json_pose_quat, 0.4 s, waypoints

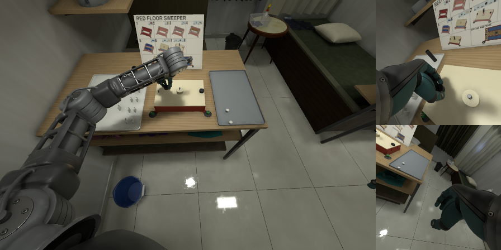R 451 -408 1077, 0 0 -100, 95 30 0, 36, tips 15 21 124, 24 72 126, 6 72 125, -10 41 66. L 599 375 962, 1 0 -100, -20 -98 0, 20, tips 15 -29 124, 23 -63 126, 7 -65 126, -10 -43 56. Base. Head 29 61. Camera 217 32 1444, 42 23 -88, 49 -87 0
{"right": {"position": [0.451, -0.408, 1.077], "rotation": [0.001, -0.591, -0.807, -0.002], "gripper": 0.036, "thumb": [0.015, 0.021, 0.124], "index": [0.024, 0.072, 0.126], "middle": [0.006, 0.072, 0.125], "ring": [-0.010, 0.041, 0.066]}, "left": {"position": [0.599, 0.375, 0.962], "rotation": [0.001, -0.995, 0.100, -0.007], "gripper": 0.020, "thumb": [0.015, -0.029, 0.124], "index": [0.023, -0.063, 0.126], "middle": [0.007, -0.065, 0.126], "ring": [-0.010, -0.043, 0.056]}, "base": [0.000, 0.000, 0.000], "head": [0.509, 1.071]}

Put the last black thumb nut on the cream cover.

{"right": {"position": [0.451, -0.408, 1.076], "rotation": [0.001, -0.591, -0.806, -0.002], "middle": [0.006, 0.073, 0.125], "ring": [-0.010, 0.040, 0.065]}, "left": {"position": [0.583, 0.430, 0.940], "rotation": [0.001, -1.000, -0.003, -0.003], "gripper": 0.005, "thumb": [0.015, -0.041, 0.121], "index": [0.023, -0.058, 0.124], "middle": [0.006, -0.057, 0.123], "ring": [-0.010, -0.042, 0.056]}}
